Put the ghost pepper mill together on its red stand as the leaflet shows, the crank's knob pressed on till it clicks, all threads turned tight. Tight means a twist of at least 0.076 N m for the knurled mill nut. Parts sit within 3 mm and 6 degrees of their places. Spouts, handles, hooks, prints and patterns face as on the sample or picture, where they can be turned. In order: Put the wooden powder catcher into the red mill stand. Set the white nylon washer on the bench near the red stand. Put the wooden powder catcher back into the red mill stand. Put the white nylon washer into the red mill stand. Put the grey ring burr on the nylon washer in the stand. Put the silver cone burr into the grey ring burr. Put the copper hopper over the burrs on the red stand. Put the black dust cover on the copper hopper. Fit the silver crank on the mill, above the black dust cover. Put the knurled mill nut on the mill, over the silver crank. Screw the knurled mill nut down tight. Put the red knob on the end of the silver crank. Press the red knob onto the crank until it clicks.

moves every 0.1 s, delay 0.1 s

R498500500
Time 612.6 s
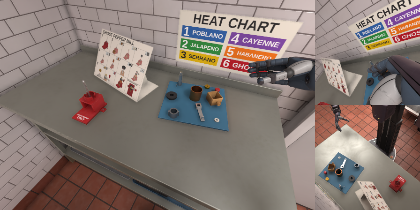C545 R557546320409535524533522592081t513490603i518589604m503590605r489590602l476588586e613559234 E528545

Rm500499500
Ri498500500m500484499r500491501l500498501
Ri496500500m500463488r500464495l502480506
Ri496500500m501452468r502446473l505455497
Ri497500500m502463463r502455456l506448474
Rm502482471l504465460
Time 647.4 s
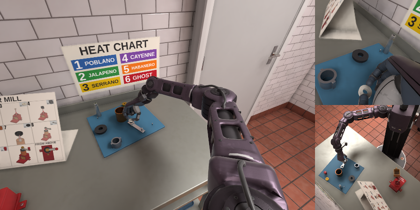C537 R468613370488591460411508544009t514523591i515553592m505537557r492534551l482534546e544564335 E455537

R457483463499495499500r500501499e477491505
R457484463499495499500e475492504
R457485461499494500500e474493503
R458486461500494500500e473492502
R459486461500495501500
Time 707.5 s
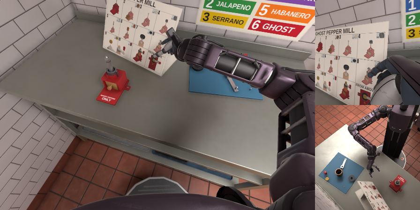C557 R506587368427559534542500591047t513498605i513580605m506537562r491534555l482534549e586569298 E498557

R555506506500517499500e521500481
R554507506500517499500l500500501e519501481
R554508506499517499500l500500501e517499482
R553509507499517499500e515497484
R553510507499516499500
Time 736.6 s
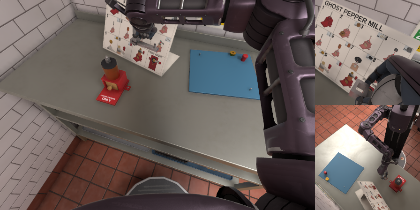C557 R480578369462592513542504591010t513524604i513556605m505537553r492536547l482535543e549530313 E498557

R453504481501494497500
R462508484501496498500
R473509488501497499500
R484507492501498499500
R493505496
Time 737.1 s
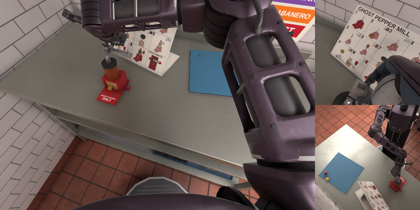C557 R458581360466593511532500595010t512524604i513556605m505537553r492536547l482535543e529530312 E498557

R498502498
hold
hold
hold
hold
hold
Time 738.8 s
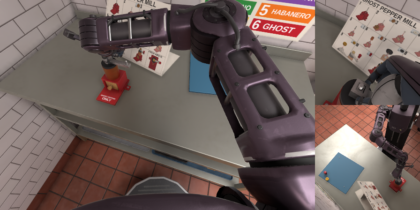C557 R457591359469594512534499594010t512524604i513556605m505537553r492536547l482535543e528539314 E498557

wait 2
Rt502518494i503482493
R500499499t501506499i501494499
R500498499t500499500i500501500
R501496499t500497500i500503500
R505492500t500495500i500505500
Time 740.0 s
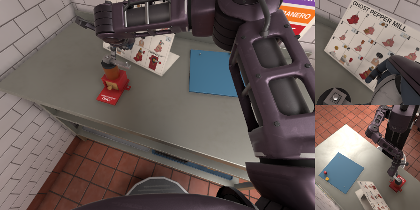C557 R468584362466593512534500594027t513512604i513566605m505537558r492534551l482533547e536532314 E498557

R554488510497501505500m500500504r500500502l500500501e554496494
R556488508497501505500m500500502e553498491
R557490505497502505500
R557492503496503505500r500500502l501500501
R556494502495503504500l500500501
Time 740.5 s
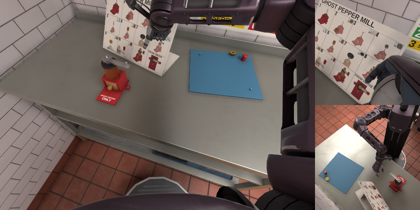C557 R497578367457590509537508593026t513513604i513566605m505537562r492534554l482533548e564529309 E498557

R556495500495503503500l500500501
R556498499495504503500l500500502
R556501498494505503500
R557504498493506503500
R555507498492506502500e527506479
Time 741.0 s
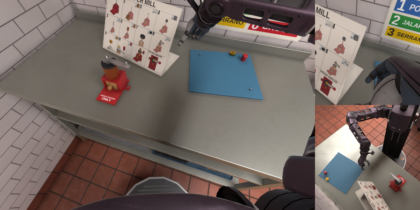C557 R530577367451587503543521588026t513513604i513566605m505537562r492534555l482533550e589534297 E498557

R553512498492506501500e521507483
R550515499492507501500e517509486
R542516500493506501500e513509489
R533514500494505500500
R521510500496503500500
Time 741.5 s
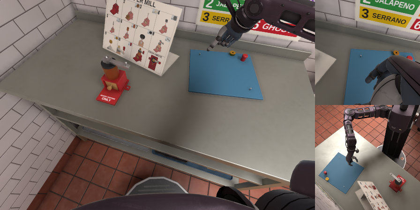C557 R554585366449586497552533579026t513513604i513566605m505537562r492534555l482533550e597538290 E498557

R511506500
R505502500
hold
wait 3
R498500499
hold
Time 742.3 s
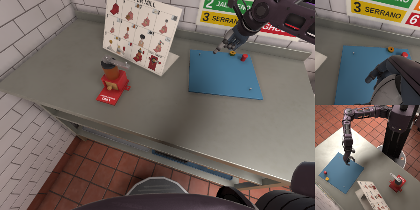C557 R557587367449586496552535578026t513513604i513566605m505537562r492534555l482533550e598539289 E498557

R498499499
R498499499
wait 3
B499497505
B499488518
B498476535
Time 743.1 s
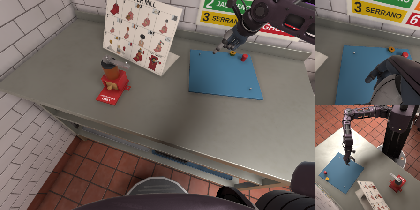C557 R557587367449586496552535578026t513513604i513566605m505537562r492534555l482533550e598539289 E498557

B498466550
B498460559
B498458562
B498461558
B498467549
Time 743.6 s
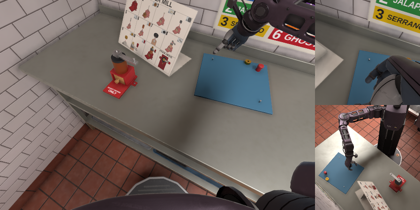C557 R557587367449586496552535578026t513513604i513566605m505537562r492534555l482533550e598540289 E498557

B498477535
B499490516
hold
hold
R504498500500500499500 B500499501
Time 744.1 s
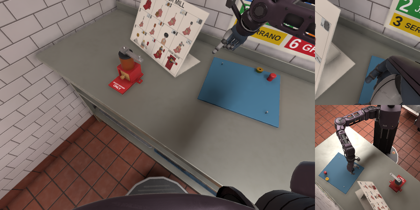C557 R556587367449586496552535578026t513513604i513566605m505537562r492534555l482533550e597539289 E498557

R514497501500501499500
R526496504501501497500
R534496506502502494500
R542498508502502492500
R548503509502502491500
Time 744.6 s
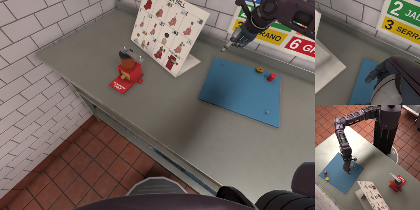C557 R568585369455589498556530577026t513513604i513566605m505537562r492534555l482533550e600540287 E498557

R552510509502502490500e502502499
R552515509501502488500
R551518508501501488500
R549522507501501488500
R548525506501501487500
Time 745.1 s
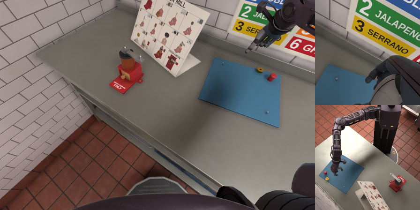C557 R596592374472596501562518576026t513513604i513566605m505537562r492534555l482533550e600543288 E498557

R547527505500500487500
R545529503500500487500
R543529501500500488500
R536525498500500489500
R529520496500500491500
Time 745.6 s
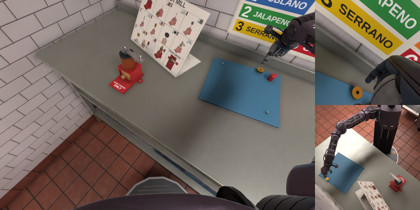C557 R619606376491600500565505576026t513513604i513566605m505537562r492534555l482533550e597550291 E498557

R518513496500500494500
R510507496
R503502498
hold
hold
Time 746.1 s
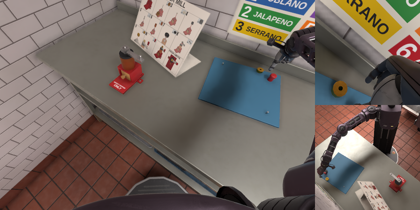C557 R629613375500600500565500576026t513513604i513566605m505537562r492534555l482533550e595555293 E498557

hold
R496503501t500503500i500497500
R494507503t500509499i500491499m500500499r500500499l500500498
R490513506500501499500t500504500i500496500m500499500r499500500l500500499
R488518508500502499500t500499500i500501500m500500501l501500500
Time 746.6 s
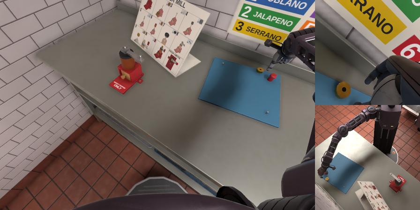C557 R628615376500600500565500576019t513517604i513561605m505537562r492534555l482533550e594556294 E498557

R488519508m500500501r500500501l500500501
R491517506500501500500
R495511503
R497506500i500501500
hold
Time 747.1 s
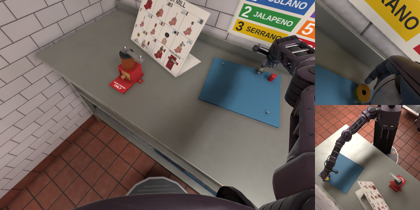C557 R624623379500600500566500575023t513514604i513564605m505536563r492534556l482533550e586562300 E498557

hold
R499499499
hold
hold
hold
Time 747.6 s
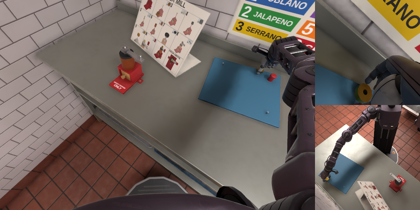C557 R624624379500600500566500575023t513514604i513564605m505536563r492534556l482533550e585563300 E498557

hold
hold
R499498497
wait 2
R499499499
hold
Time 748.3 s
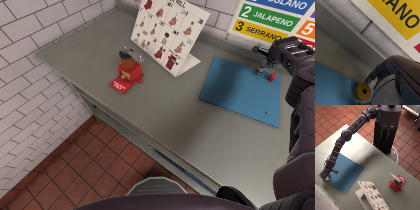C557 R624624379501600500566500575023t513514604i513564605m505536563r492534556l482533550e587562299 E498557

hold
Rt500505500i500495500
hold
R498499499t500505500
Rt500504500i500495500
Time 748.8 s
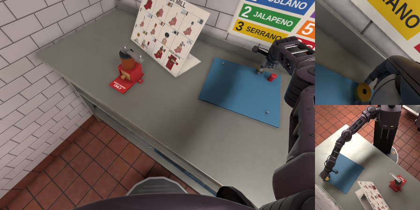C557 R624624379500600500566500575018t513518604i513561605m505536563r492534556l482533550e586563300 E498557

Rt500504500i500495500
hold
Rt500503499r500500499
Rt501509498i501491498m500500498r500500498l501500498
Rt501514496i502486496m500500497
Rt501514496r500500497
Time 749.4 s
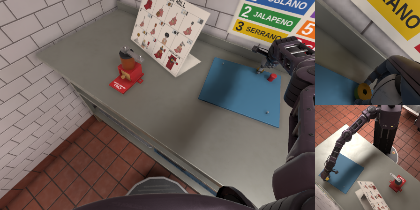C557 R624624379500600500566500575014t513521604i513558606m505536562r492534555l482533549e586563300 E498557

R499497499t501516496i502485495m500500497l501500498
R499495499m500500497r500500498
R498490498r500500498l500500498
R498485498m500500497r500500498l500500498e508487495
R494479497501499500500e514480491
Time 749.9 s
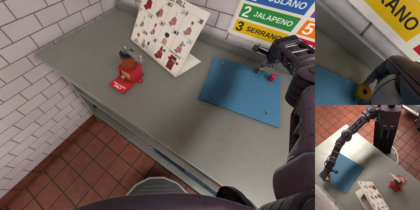C557 R624622379501600500566500575013t513521604i513557605m505536558r492534552l483533547e587562299 E498557

R485474496501497500500m500500497r500500498l500500498
R475471494501493500500
R463470492501488501500
R454471491501484501500m500501498r500501498l500501499
R448473491501482501500
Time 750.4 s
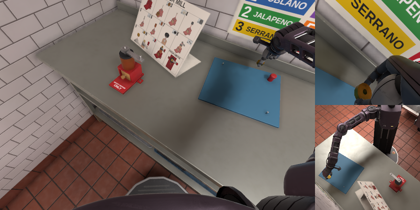C557 R612608377500600502556499583013t513521604i513557605m505537554r492534549l482533544e598548290 E498557

R446475491500482501500e508485490
R446478492500482501500e504487494
R444480493500481502500e501491498
R443481493500481502500r499501499l500501499e499492500
R444482494500481501500e496491503
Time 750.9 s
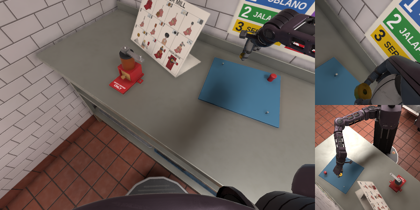C557 R587598374498600502530498595013t513521604i513557605m505538553r492535548l482534544e601543286 E498557

R443483494500481501500e493492507
R443484495500482501500e490492510
R443484496500482501500e487493513
R443485497500481501500e484492515
R442486498500481501500
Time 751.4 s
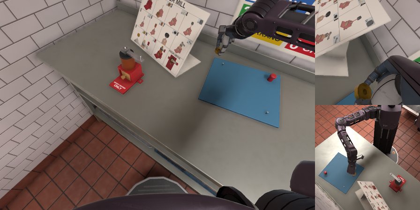C557 R558589372496600502497498600013t513521604i513557605m505538553r491536547l482535543e596538291 E498557

R442487498500482500500
R443488498500483500500
R443490499500483500500
R443490500500482500500e469494520
R442490501500482500500e465493520
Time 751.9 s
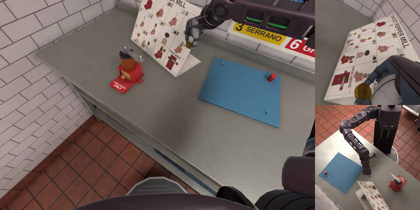C557 R528583371496600500465498594013t513521604i513557605m505538553r491536547l482535543e585535301 E498557

R441491501500482499500
R442494501501483499500
R442495502501483499500
R442497502501483499500
R442499502501483499500
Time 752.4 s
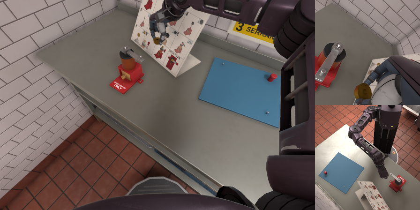C557 R498580372498600499437499578013t513521604i513557605m505538553r491536547l482535543e564535311 E498557

R445502502501485499500e450508509
R451505501501488499500e453507505
R462505500501491500500
R476504499501495500500
R489502499
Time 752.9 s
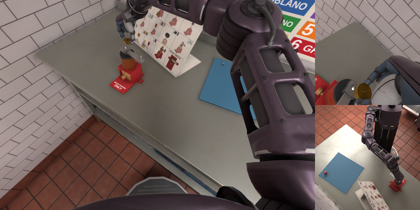C557 R472581374500600499420500560013t513521604i513557605m505538553r491536547l482535543e540539315 E498557

R496500499
hold
hold
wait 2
R500500500
hold
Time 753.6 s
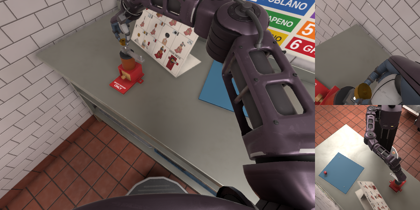C557 R469582374500600500419500559013t513521604i513557605m505538553r491536547l482535543e537540315 E498557

hold
hold
R500502499t503516496i502486496r500501500
R501504499500500499500
R501506499
R500506499
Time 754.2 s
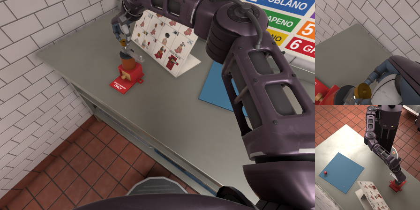C557 R470583374500600500419500559013t514521604i513557605m505538553r491536547l482535543e537541315 E498557

R499505499500504500500
R499504499501508500500
R499502498501513500500
R499501499500517499500
R499501499500520499500
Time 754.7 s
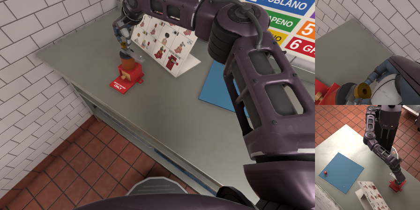C557 R470586374500600501428500570013t514521604i513557605m505538553r491536547l482535543e538539315 E498557

R499501499500520500500e496486497
R499501499500516500500
R499501499500512500500
R499501499500507500500t500515496
hold
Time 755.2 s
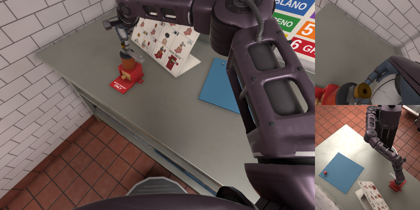C557 R470586375500600500450500586013t514521604i513557605m505538553r491536547l482535543e536535315 E498557

hold
Rt501512497i501489497
Rt500504499i500496499
Rt500499500i500501500
Rt500497500i500503500
Rt500495500i500505500
R499500499
Ri500502500m500500501r500499501l500500501
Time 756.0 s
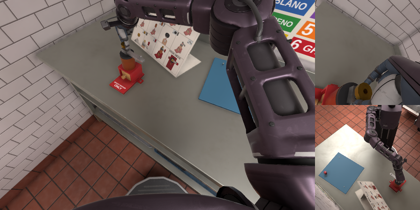C557 R470586374500600500452500588018t513518604i513560605m505538553r491536547l482535543e536535314 E498557

Ri500501500m500499505r500500503
Rr500499504l500498504
R501499496m500500505r500497504l500499503
R503498494m500500505r500498504l501499505
R510498495m500500505r500499504
